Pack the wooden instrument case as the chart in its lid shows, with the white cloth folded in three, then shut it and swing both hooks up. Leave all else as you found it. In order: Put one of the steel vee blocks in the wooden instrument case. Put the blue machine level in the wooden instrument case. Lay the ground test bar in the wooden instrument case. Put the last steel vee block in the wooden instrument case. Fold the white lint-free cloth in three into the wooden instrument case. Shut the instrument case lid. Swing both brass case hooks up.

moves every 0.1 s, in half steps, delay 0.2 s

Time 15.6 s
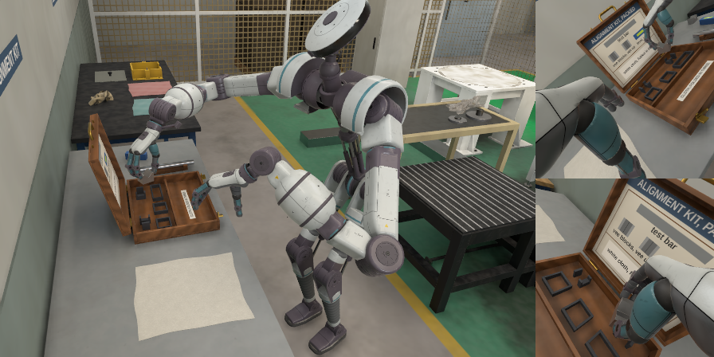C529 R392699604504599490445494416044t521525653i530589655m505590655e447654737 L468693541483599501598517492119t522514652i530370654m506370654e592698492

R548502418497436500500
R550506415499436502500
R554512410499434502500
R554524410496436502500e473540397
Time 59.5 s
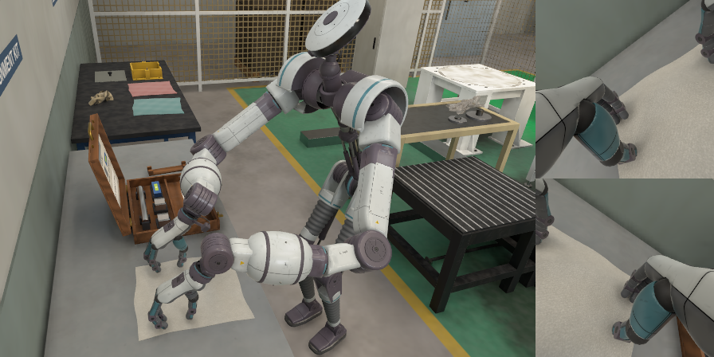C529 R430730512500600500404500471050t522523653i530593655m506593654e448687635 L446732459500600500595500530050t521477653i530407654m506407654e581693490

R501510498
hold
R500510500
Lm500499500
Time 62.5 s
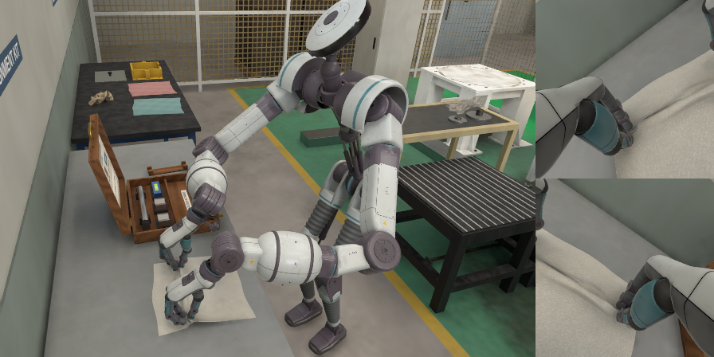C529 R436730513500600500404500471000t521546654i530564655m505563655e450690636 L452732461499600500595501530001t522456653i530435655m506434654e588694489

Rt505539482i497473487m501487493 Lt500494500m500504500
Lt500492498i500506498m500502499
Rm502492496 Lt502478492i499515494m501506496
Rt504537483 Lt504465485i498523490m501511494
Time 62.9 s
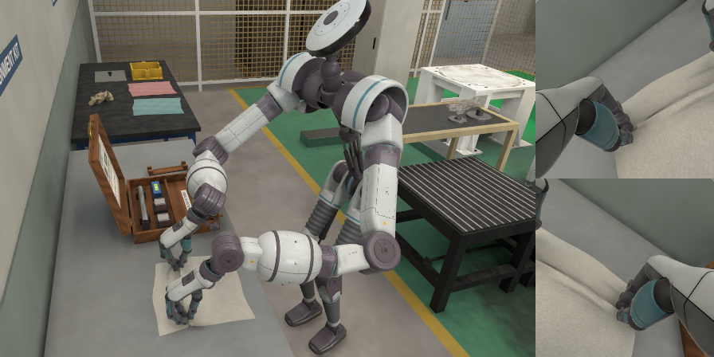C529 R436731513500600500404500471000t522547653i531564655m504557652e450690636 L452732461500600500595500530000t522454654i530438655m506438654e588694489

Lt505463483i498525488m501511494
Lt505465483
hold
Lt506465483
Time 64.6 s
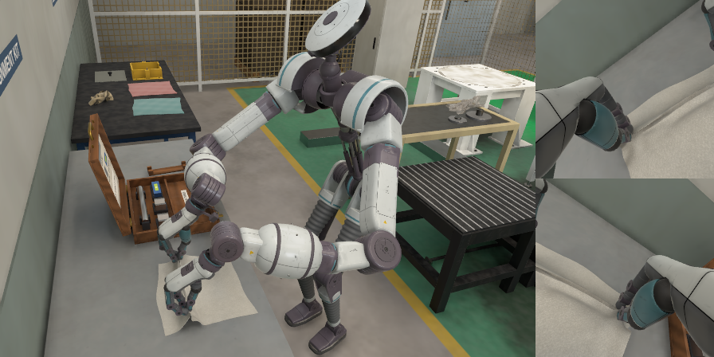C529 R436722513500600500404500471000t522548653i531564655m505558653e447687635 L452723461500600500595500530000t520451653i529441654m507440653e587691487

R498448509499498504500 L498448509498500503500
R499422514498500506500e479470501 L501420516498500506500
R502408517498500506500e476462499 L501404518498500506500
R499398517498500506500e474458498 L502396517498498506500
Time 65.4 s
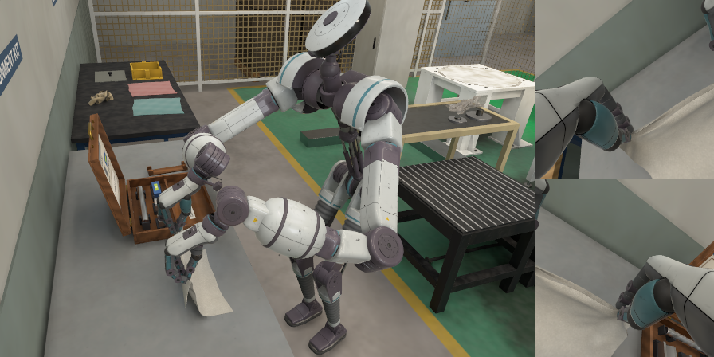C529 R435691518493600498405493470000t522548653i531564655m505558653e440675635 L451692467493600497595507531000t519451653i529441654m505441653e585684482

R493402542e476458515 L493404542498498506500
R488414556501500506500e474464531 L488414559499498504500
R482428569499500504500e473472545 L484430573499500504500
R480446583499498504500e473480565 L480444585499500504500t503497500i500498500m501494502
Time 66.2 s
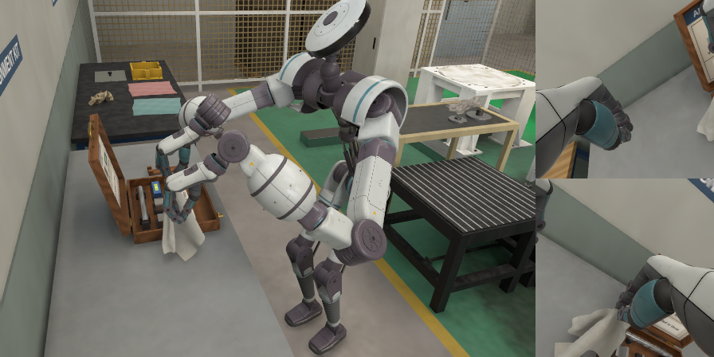C529 R429662547486599495406485469000t522548653i531564655m505558653e428659656 L445663496486599495593515532000t520449653i530436655m506438654e570678483

R471502604500500500500e489464627 L474504603t503488495i500509496
R471506604e502488622 L474506603502500501500t502496498i500503499m499500500
R472504602e511490621 L472502602t501502500i501500500m499498501
R474504603 L472502602
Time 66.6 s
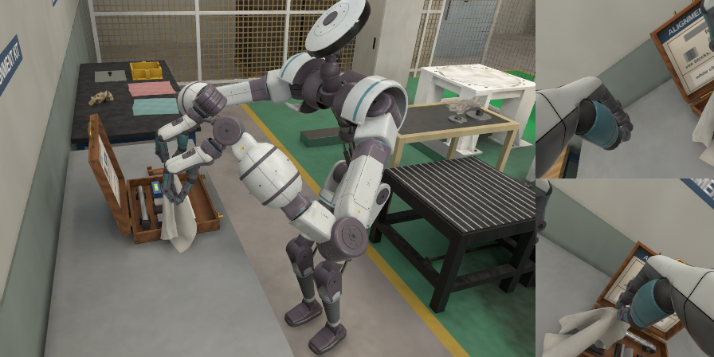C529 R423662569485599495406484469000t522548653i531564655m505558653e425650682 L440664518485599495593515532000t520448652i531437654m506438653e558681489

R473504605500498500500 L474504603500498500500
R471504604 L474506603
R473504605e538472628 L474504603e437502543
R474504603e546464628 L472502602499500502500e437498543
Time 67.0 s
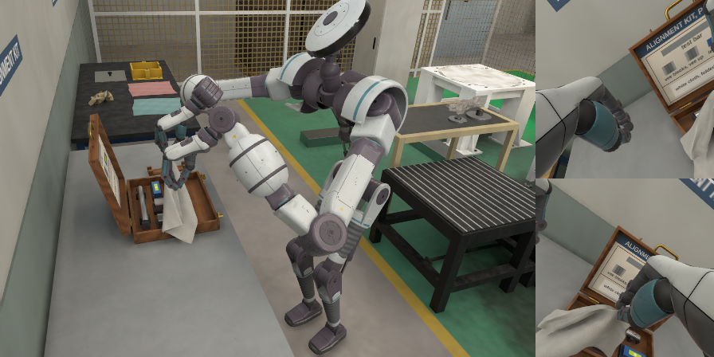C529 R419663588485599495407484468000t522548653i531564655m505558653e430647708 L435664536485599495593516533000t520450652i531436655m505436654e546683497

R472504602e553464628 L474504603
R472504602500498500500e562466623 L474504603
R472502602e569454621 L474502603e439478537
R475502599 L475502599t501499500e446444509
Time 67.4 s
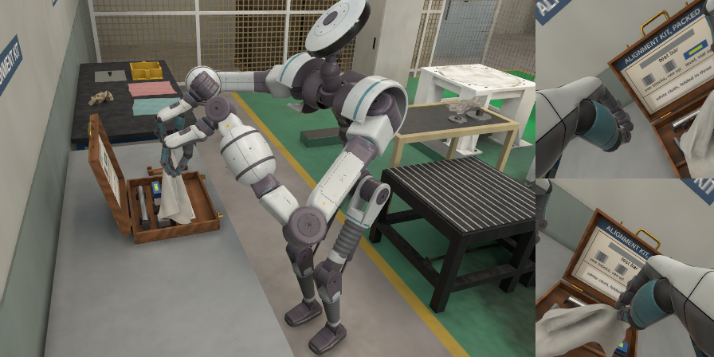C529 R413664611484599495407483467000t522548653i531564655m505558653e441640734 L429665560484599495593517533000t520450652i531436655m505436654e533683507

R478502589 L478502589499498502500e452422491
R482502569 L483502568i499501500e460428490
R488502549 L488502546e472448494
R493500525499500502500 L493502522e486474495
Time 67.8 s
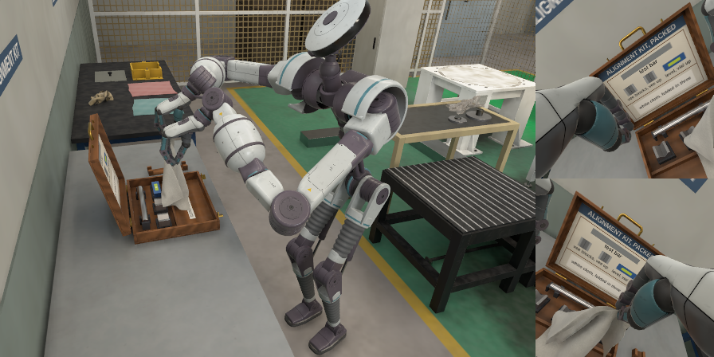C529 R409664627484599495407483467000t522548653i531564655m505558653e455628754 L426665576484598493592518534000t520450652i531436655m505436654e522670508

Li500501499m500501500e497492498
hold
hold
R500502500
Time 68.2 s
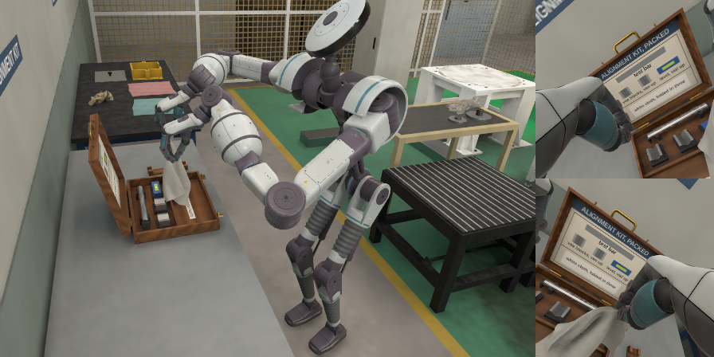C529 R408664630484598494407483467000t522548653i531564655m505558653e459626757 L425665579484598494592517534000t520450652i530436654m505437654e520666507

hold
Lt502498500
hold
Li500502500
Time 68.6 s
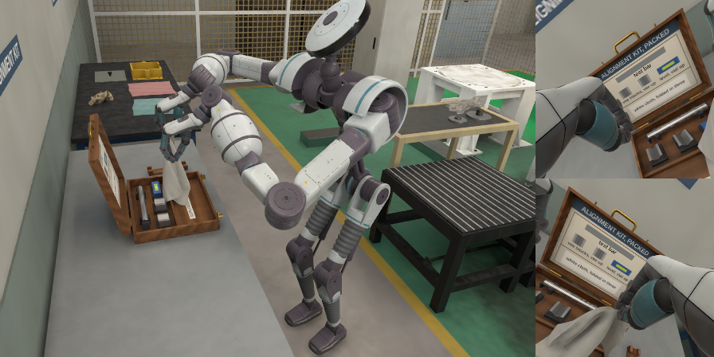C529 R408664630484598494407483467000t522548653i531564655m505558653e459626757 L425665579484598494592517534000t520450652i530436654m505437654e520667507

hold
hold
hold
hold
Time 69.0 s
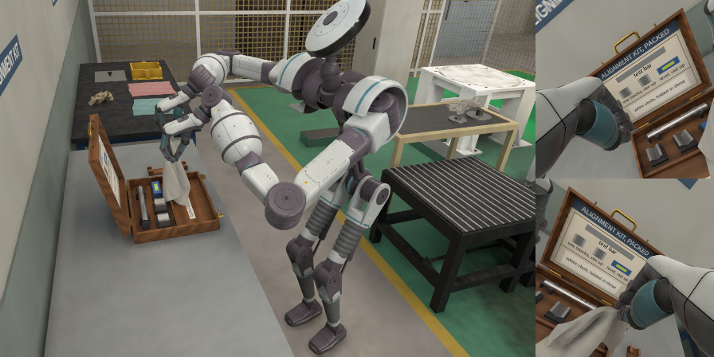C529 R408664630484598494407483467000t522548653i531564655m505558653e459626757 L425665579484598494592517534000t520450653i531436655m505437654e521667507

hold
hold
hold
hold
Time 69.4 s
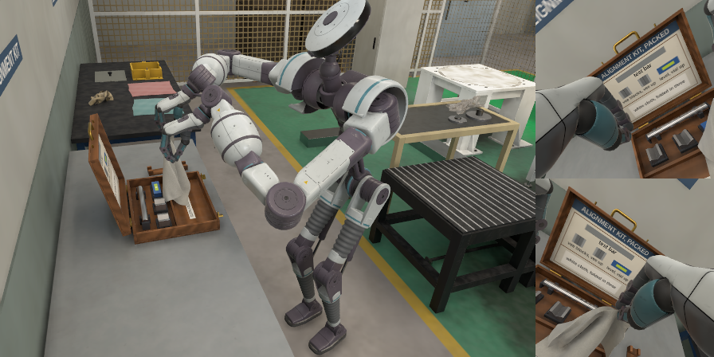C529 R408664630484598494407483467000t522548653i531564655m505558653e459626757 L425665579484599494592517534000t520450653i531436655m505437654e521667507

hold
hold
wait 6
L513522510510490507500i499501499e514500485
L527544518518478516500t501505500i500495500m500494500e529522485
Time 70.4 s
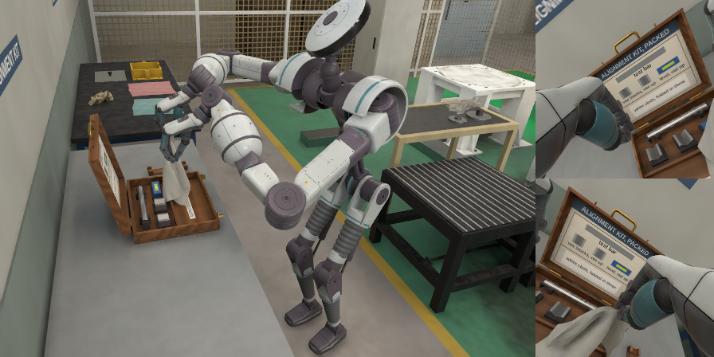C529 R408664630484598494407483467000t522548653i531564655m505558653e459626757 L425665579484599494592517534000t520450653i531436655m505437654e520667507

L539564525523470523500t501516501i501483501m500487501e540562500
L544568528526468525500t501523501i501478501m500475501e545590520
L543574533526466525500i499481500m500481500e548600529
L537574534528464526500i499489499m500487499e548596536
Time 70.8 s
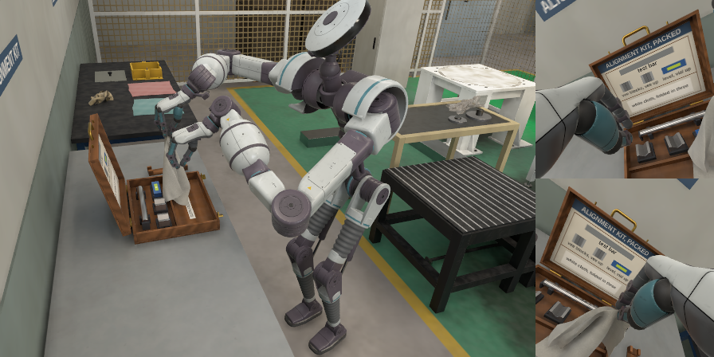C529 R408664630484598494407483467000t522548653i531564655m505558653e459626757 L431676584470595505581523554020t521463654i531422655m505424655e528677507

L531572539528464526500
L522572540528464526500
L513570543526464525500
L505572546526464525500
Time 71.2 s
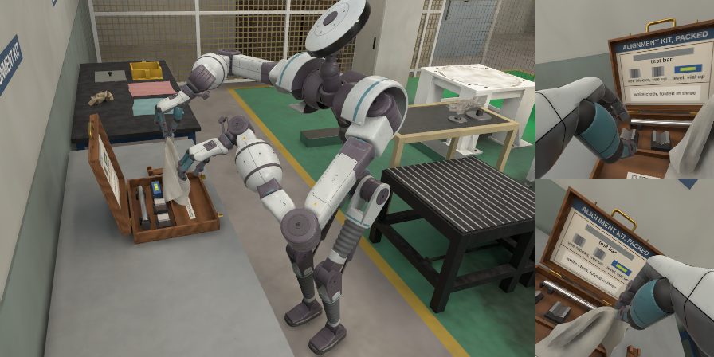C529 R408664630484598494407483467000t522548653i531564655m505558653e459626757 L437692593449585514558522579042t521473654i530411654m505411654e538697516

L493570552528466526500
L483570555528464526500
L473568558528464526500
L467564560525464527500
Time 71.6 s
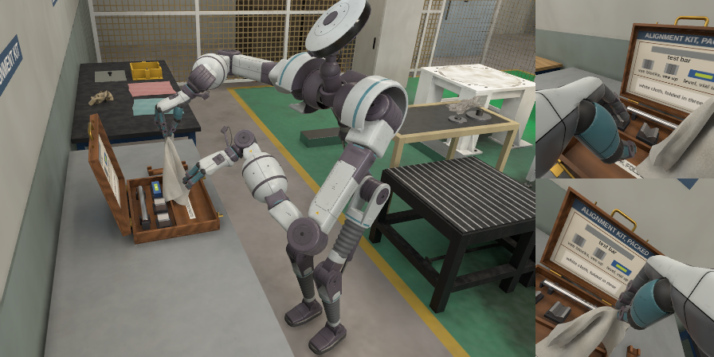C529 R408664630484598494407483467000t522548653i531564655m505558653e459626757 L436704602433573515536513592042t521473654i530411654m505411654e545714534

L469556554522470524500e506540595
L474544543518476519500e501524574
L485524523510486510500
L494508508
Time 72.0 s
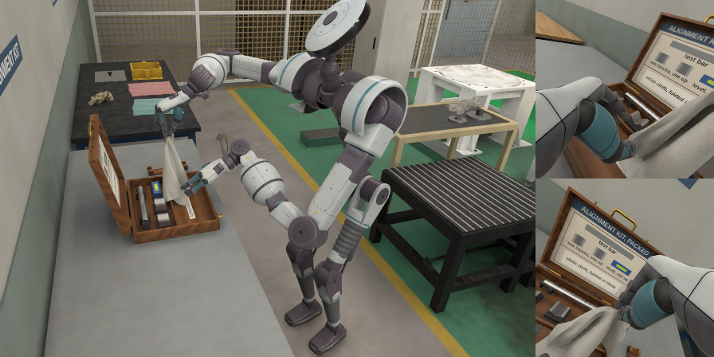C529 R408664630484598494407483467000t522548653i531564655m505558653e459626757 L429715613419558510513500599042t521473654i530411654m505411654e547723553

hold
hold
hold
hold
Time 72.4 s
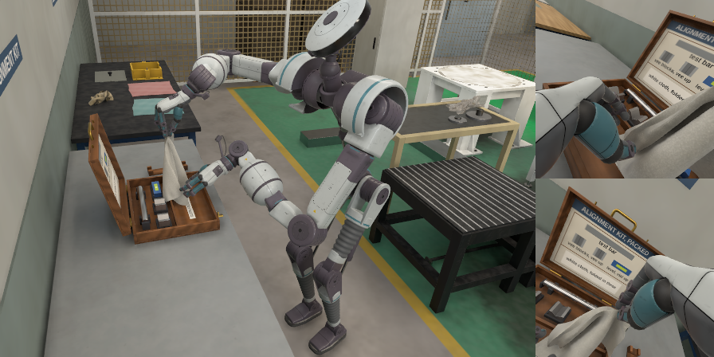C529 R408664630484598494407483467000t522548653i531564655m505558653e459626757 L429716614419558509512500599042t521473654i530411654m505411654e547723555

hold
hold
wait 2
L488506499
L476512499502500501500
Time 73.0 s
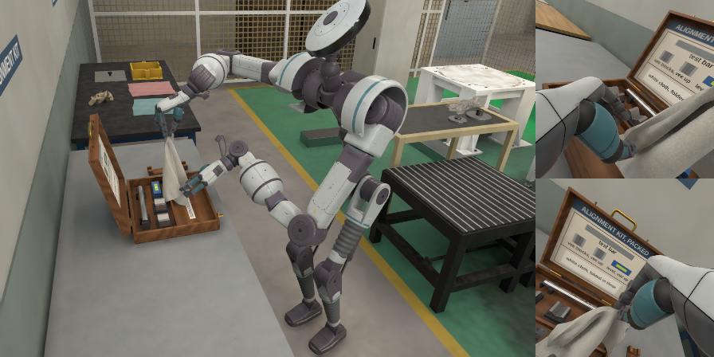C529 R408664630484598494407483467000t522548653i531564655m505558653e459625757 L429716614419558509512500599042t521473654i530411654m505411654e547723555

L468514499
L471516498
L474514498500502500500e487494497
L477512497
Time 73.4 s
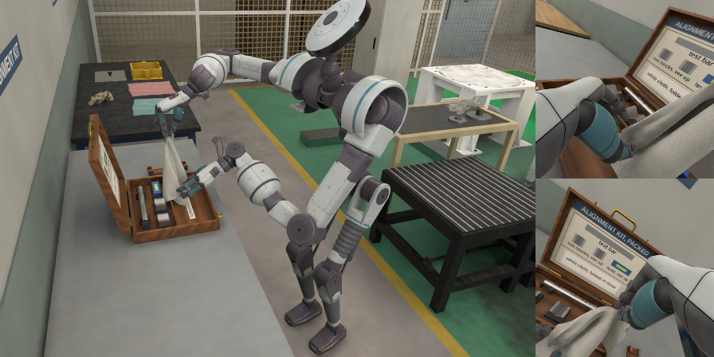C529 R408664630484598494407483467000t522548653i531564655m505558653e459626757 L424718613419557510512500599042t521473654i530411654m505411654e545723557

L484506498
hold
L500500500
hold
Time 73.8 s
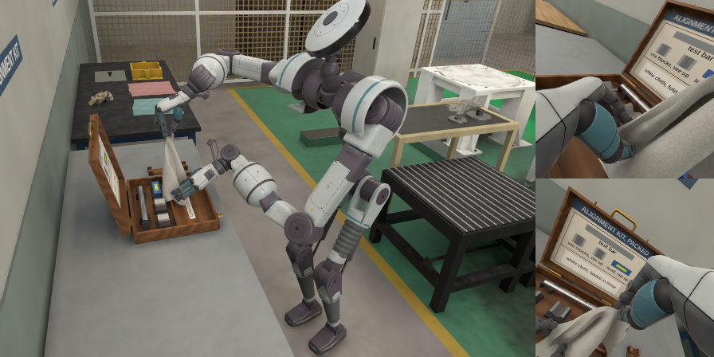C529 R408664630484598494407483467000t522548653i531564655m505558653e459626757 L420720613419557510513500599042t521473654i530411654m505411654e543722556

hold
Lt500497499
Lt500494499i500503500m500503500
L499500502t500494500i500505500m500504500
L497500500m500504500
L497500500t500497500i500505500m500504500
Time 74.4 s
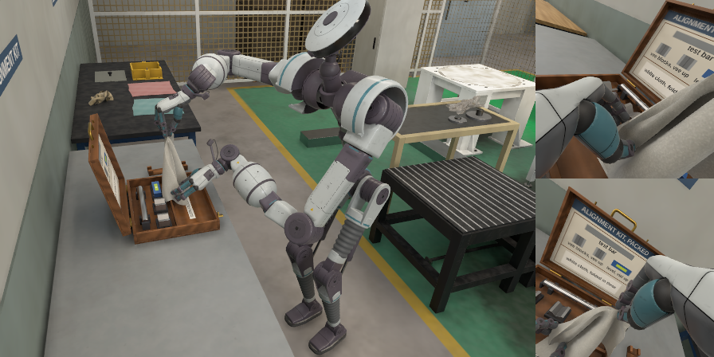C529 R408664630484598494407483467000t522548653i531564655m505558653e459626757 L420720613419557510513500599035t521468653i530413654m505413654e543722556

L497500500t500496500i500505500m500504500
Lt500496500m500504500
L497500500i500505500m500504500
L497500500t500496500i500505500m500504500
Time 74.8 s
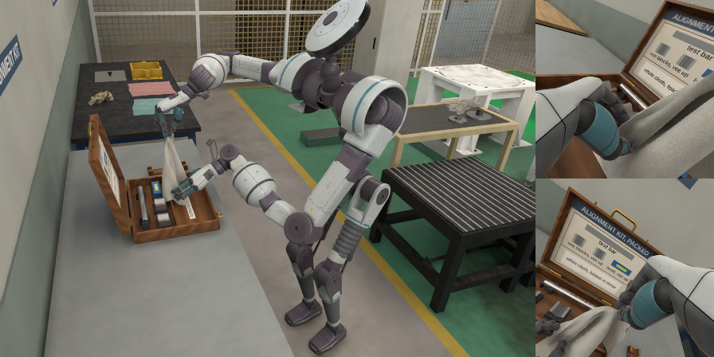C529 R408664630484598494407483467000t522548653i531564655m505558653e459626757 L419720613419557511513500599025t521464653i530419655m505418654e543722557

Lt500496500i500505500m500504500
L497500500t500496500i500505500m500504500
Lt500496500i500505500m500504500
Lt500496500i500505500m500504500
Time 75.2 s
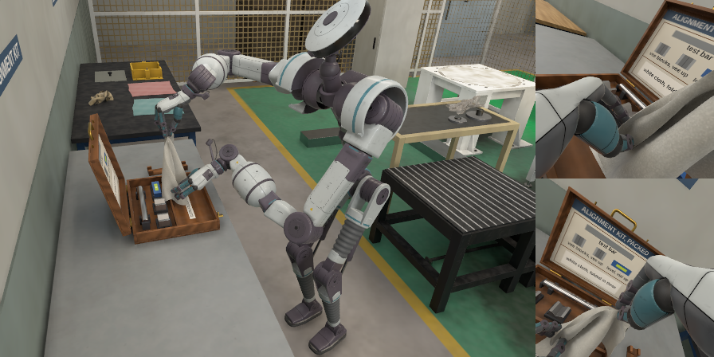C529 R408664630484598494407483467000t522548653i531564655m505558653e459626757 L419720613419557511513500599015t522460653i530425655m505423654e543722557

Lt500496500i500505500m500504500
Lt500495500i500505500m500504500
Lt500495500i500505500m500504500
Lt500495500i500506500m500505500
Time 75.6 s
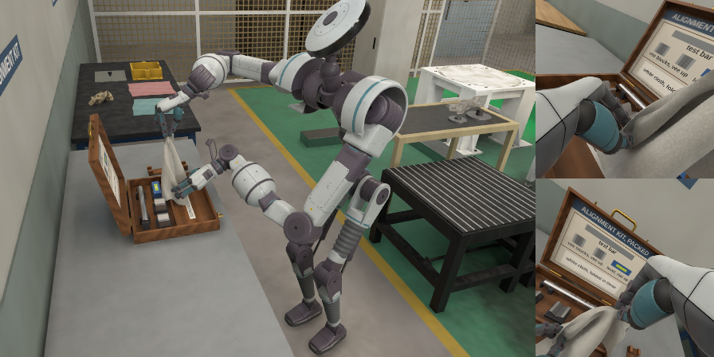C529 R408664630484598494407483467000t522548653i531564655m505558653e459626757 L418720613419557510513500599005t522455653i530431655m505428654e543722557

Lt500495500i500506500
Lt500494500i500507499m500505500
Lt500493499m500505500
Lt500497499i499504499m500505500
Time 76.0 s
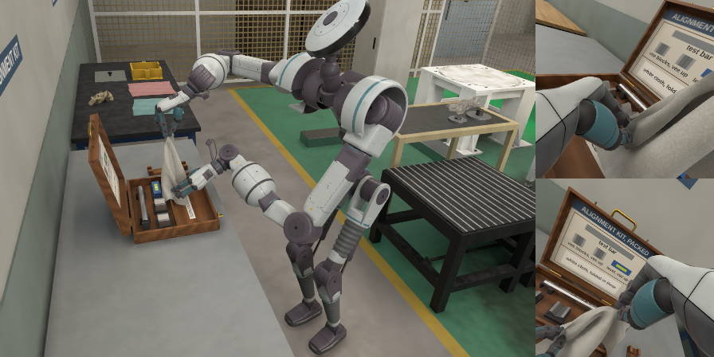C529 R408664630484598494407483467000t522548653i531564655m505558653e459626757 L418720613419557510513500599000t521453655i531434656m505432655e543722557

Lm500506500
Lt501481494i499513495m501504497
Lt503468488i498521491m501507495
Lt505457481i498528487m501510493
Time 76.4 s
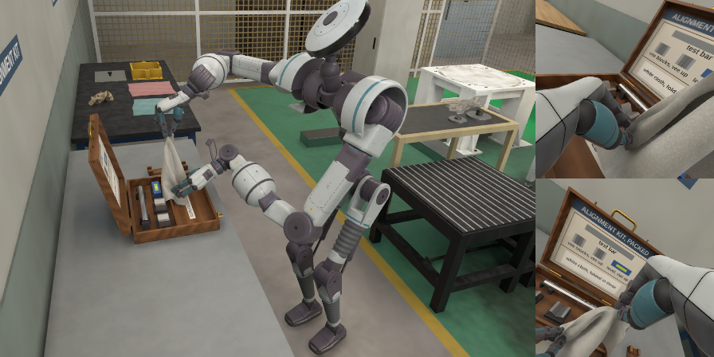C529 R408664630484598494407483467000t522548653i531564655m505558653e459626757 L418720613419557510513500599000t521454655i530435656m505437655e543722557

Lm501511494
Lt504461481i491525488
Li496528487
hold
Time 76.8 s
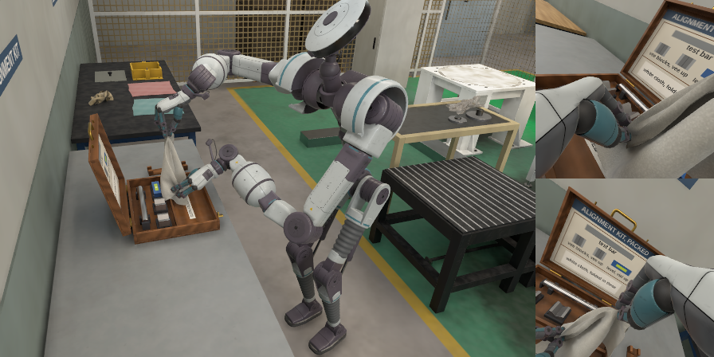C529 R408664630484598494407483467000t522548653i531564655m505558653e459626757 L418720613419557511513500599000t519450654i531435656m505437653e543722557

hold
Lt507461482
hold
hold
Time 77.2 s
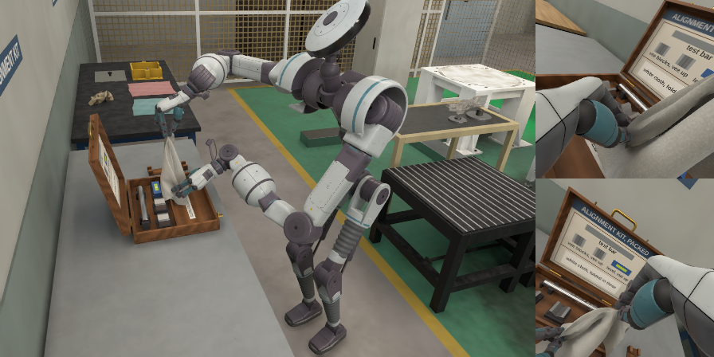C529 R408664630484598494407483467000t522548653i531564655m505558653e459626757 L418720613419557511513500599000t519450654i530435656m505437654e543722557

hold
hold
hold
hold
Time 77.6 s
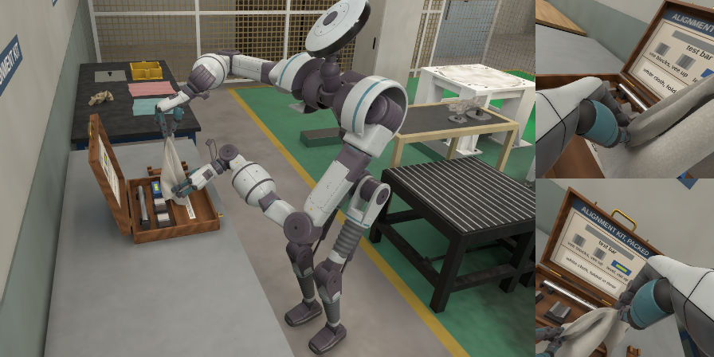C529 R408664630484598494407483467000t522548653i531564655m505558653e459626757 L418720613419557511513500599000t519450654i530435656m505437654e543722557

hold
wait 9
L506488489495506496500
L511476476490514490500
L516462462485520486500e495476434
